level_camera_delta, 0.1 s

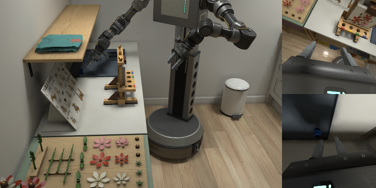R -394 858 1878, -61 78 -16, 35 8 -93, 36. L 185 660 1460, -61 78 -13, -22 -1 98, 82. Base. Camera 1734, 0 51 86, 100 -1 0

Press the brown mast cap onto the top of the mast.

R441510508499515489500 L500500500 B500500500
